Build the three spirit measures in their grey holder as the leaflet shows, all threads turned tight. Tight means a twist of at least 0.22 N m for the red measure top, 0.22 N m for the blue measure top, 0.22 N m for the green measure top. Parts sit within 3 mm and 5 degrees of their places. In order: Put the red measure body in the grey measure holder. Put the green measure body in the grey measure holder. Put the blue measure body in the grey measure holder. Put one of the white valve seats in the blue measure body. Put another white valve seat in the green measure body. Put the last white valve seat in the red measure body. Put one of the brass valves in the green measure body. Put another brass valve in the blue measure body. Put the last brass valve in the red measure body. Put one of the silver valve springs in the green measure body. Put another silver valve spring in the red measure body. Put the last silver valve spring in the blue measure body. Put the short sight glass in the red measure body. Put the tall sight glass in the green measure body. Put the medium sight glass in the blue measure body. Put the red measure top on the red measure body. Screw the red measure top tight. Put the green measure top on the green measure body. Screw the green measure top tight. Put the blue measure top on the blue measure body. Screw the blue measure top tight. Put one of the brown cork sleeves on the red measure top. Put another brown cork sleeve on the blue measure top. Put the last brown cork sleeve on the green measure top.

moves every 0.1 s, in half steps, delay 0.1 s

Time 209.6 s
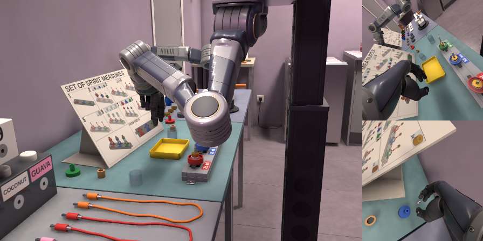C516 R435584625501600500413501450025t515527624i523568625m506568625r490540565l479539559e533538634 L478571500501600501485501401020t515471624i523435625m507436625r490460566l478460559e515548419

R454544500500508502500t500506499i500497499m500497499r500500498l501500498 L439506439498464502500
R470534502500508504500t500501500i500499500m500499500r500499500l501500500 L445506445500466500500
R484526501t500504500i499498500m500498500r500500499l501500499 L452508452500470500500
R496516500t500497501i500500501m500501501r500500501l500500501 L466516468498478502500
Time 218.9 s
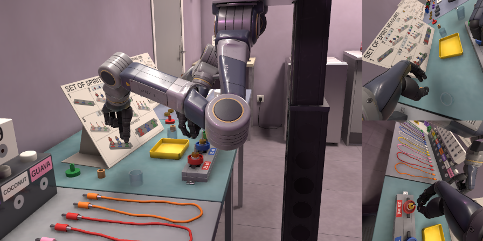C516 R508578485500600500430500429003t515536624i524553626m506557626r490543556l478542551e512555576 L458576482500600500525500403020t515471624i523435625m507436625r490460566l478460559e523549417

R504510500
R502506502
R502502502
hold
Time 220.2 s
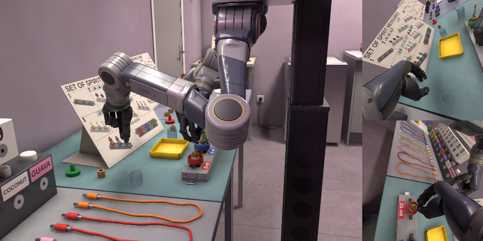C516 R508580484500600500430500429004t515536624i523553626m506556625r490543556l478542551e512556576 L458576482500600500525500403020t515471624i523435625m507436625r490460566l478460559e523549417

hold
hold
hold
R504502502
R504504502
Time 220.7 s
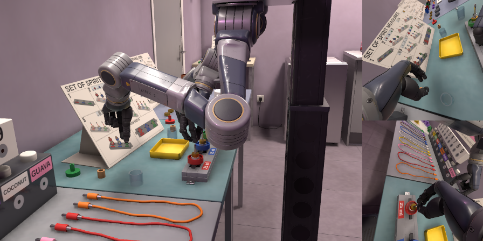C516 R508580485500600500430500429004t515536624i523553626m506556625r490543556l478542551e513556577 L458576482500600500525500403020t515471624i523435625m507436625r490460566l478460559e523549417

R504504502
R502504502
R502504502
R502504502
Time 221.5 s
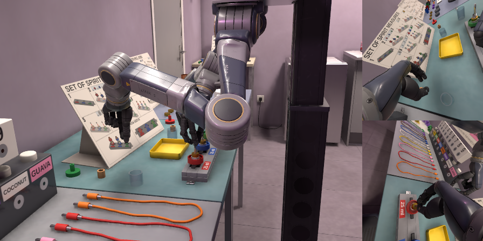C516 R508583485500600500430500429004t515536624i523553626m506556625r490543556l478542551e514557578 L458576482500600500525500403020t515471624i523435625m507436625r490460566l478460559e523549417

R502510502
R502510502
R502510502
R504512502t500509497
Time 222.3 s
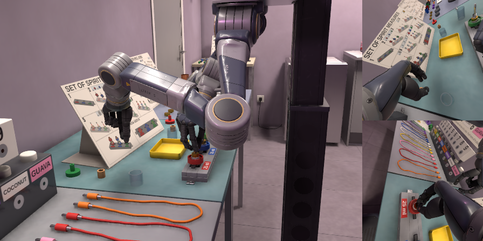C516 R508588485500600500430500429004t515536624i523553626m506556625r490543556l478542551e516559579 L458576482500600500525500403020t515471624i523435625m507436625r490460566l478460559e523549417

R502504502e494496502
Re494494500
R502500502t500506498i500498499m500497499
Rt500502500i500499500m500499500
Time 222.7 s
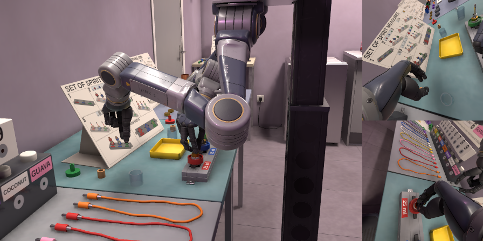C516 R508588485500600500430500429004t515536624i523553626m506556625r490543556l478542551e515559579 L458576482500600500525500403020t515471624i523435625m507436625r490460566l478460559e523549417

Rt500499500i500501500m500501500
Rt500498500i500502500m500502500
Rt500497500i500504500m500503500
R502500500t500496500i500505500m500504500
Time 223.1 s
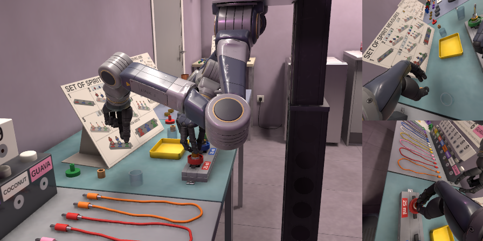C516 R508588485500600500430500429007t515533624i524554626m506558625r490543556l478542551e516559579 L458576482500600500525500403020t515471624i523435625m507436625r490460566l478460559e523549417

Rt500494500i499511500m500507500r500499502l501498502
Rt500497500i500509500m500505500r500498506l500499503
Rt500499500i500506500r500499504l501498506
Rr500499503
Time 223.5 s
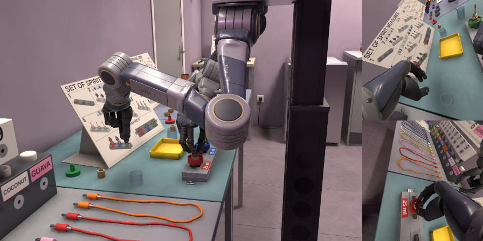C516 R508589485500600500430500429020t515529624i523564626m506564625r490541560l478540553e516559579 L458576482500600500525500403020t515471624i523435625m507436625r490460566l478460559e523549417

Rr500500502l500499502
Rm501500500l500500502
Rr500500502
Rr500500502
Rr500500502l501500502
R502496502r500500502
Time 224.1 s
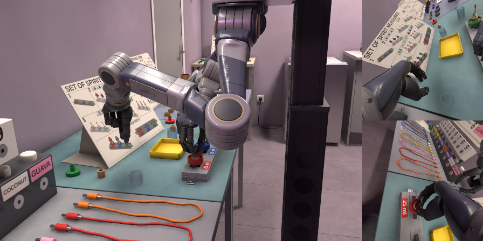C516 R508589485500600500430500429020t515529625i524565626m507564625r490541564l478539558e516559579 L458576482500600500525500403020t515471624i523435625m507436625r490460566l478460559e523549417

R504480502
R502464502500498502500t500498500i500502500m500502500
R500460508500496502500r500499501
R499464520500494500500
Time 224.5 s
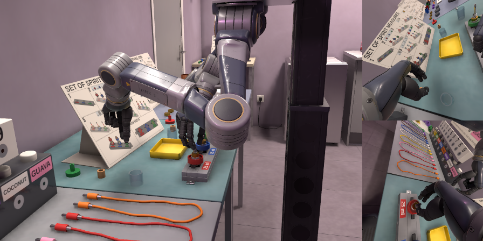C516 R508583485499600500431500428022t515528625i524566626m507565625r490541565l479539560e514557578 L458576482500600500525500403020t515471624i523435625m507436625r490460566l478460559e523549417

R494470542500488500500
R489480565500482500500
R488488585500478500500e521498593
R489494597502474500500e532494609
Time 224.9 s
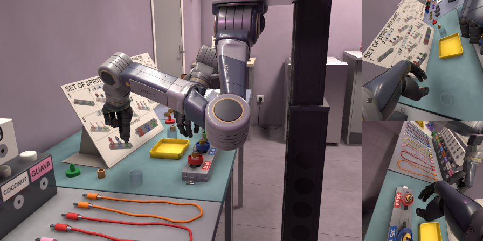C516 R505578499499600500441499420024t515527625i524567626m507566625r490540566l479539560e516557593 L458576482500600500525500403020t515471624i523435625m507436625r490460566l478460559e523549417

R491498603502474500500e548492612
R495504604500476498500e562488611
R499510606500478498500e572482606
R501512606502480500500e577476598
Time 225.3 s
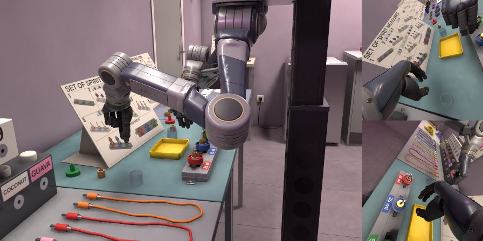C516 R504579522500600499457499410024t515527625i524567626m507566625r490540566l479539560e530554617 L458576482500600500525500403020t515471624i523435625m507436625r490460566l478460559e523549417

R503516604502484500500e585468590
R505518604500488500500
R505520604500490500500
R507520604502492500500
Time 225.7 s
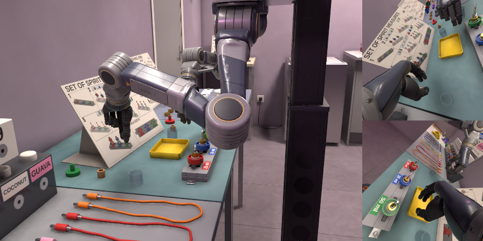C516 R505582542499600499466499406024t515527625i524567626m507566625r490540566l479539560e545549632 L458576482500600500525500403020t515471624i523435625m507436625r490460566l478460559e523549417

R507520604502494498500
R505520604502494498500
R505518604
R505516604500498500500
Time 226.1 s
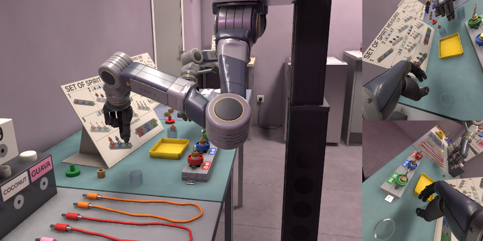C516 R506586565500600500470500405024t515527625i524567626m507566625r490540566l479539560e566539641 L458576482500600500525500403020t515471624i523435625m507436625r490460566l478460559e523549417

R505512604500498500500
R507510604
R509508604502498500500
R509508604502496500500
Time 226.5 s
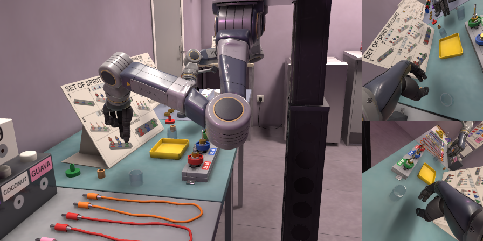C516 R507589588500600499470499404024t515527625i524567626m507566625r490540566l479539560e582534642 L458576482500600500525500403020t515471624i523435625m507436625r490460566l478460559e523549417

R511508602e526482501
R513510599e518484501
R512512587502498500500e510490501
R510514572e502498500
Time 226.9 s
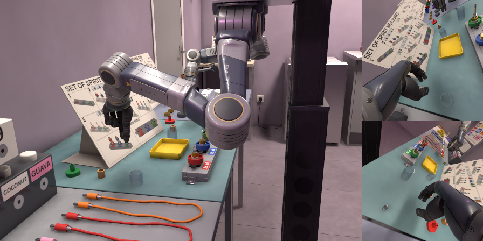C516 R510591611499600500472500404024t515527625i524567626m507566625r490540566l479539560e589531642 L458576482500600500525500403020t515471624i523435625m507436625r490460566l478460559e523549417

R507516550500498500500e498500500
R506518530
R505512512
hold
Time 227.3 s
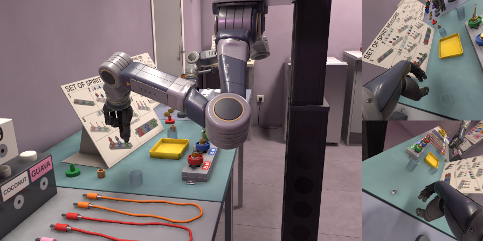C516 R511595621499600499473499404024t515527625i524567626m507566625r490540566l479539560e589531641 L458576482500600500525500403020t515471624i523435625m507436625r490460566l478460559e523549417

hold
hold
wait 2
R500500498
hold
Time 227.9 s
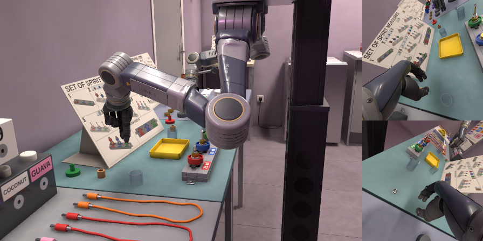C516 R511595620499600500473500404024t515527625i524567626m507566625r490540566l479539560e589531641 L458576482500600500525500403020t515471624i523435625m507436625r490460566l478460559e523549417

hold
R502498498
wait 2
B496500501
B483500502
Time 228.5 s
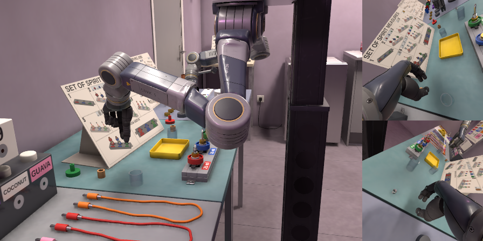C516 R511595620499600500473500404024t515527625i524567626m507566625r490540566l479539560e589531641 L458576482500600500525500403020t515471624i523435625m507436625r490460566l478460559e523549417

B467501504
B457501505
B456501505
B462501504
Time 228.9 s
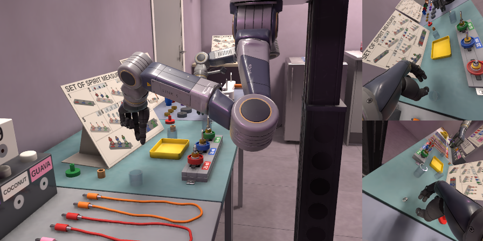C516 R527594614499600500475500403024t515527625i524567626m507566625r490540566l479539560e605531636 L476576475500600500526500403020t515471624i523435625m507436625r490460566l478460559e542549412

B477500503
hold
hold
hold
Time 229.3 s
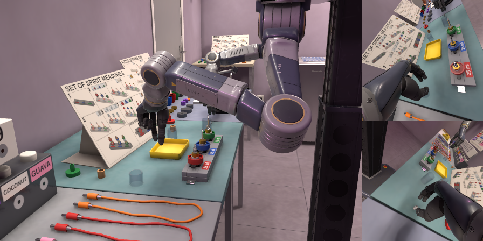C516 R531595613499600500475500403024t515527625i524567626m507566625r490540566l479539560e609531635 L481576473500600500527500404020t515471624i523435625m507436625r490460566l478460559e547549410

hold
hold
hold
hold
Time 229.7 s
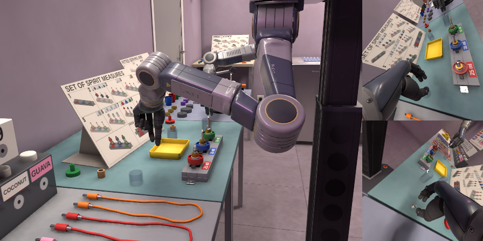C516 R531595612499600500475500403024t515527625i524567626m507566625r490540566l479539560e609531635 L481576473500600500527500404020t515471624i523435625m507436625r490460566l478460559e547549410

hold
hold
hold
R502506500
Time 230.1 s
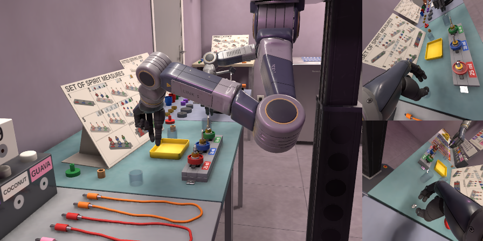C516 R530595613500600500475500403024t515527625i524567626m507566625r490540566l479539560e609531635 L480576473500600500527500404020t515471624i523435625m507436625r490460566l478460559e547549410

R502514500
R500526502
R500534502500502498500
R500532500
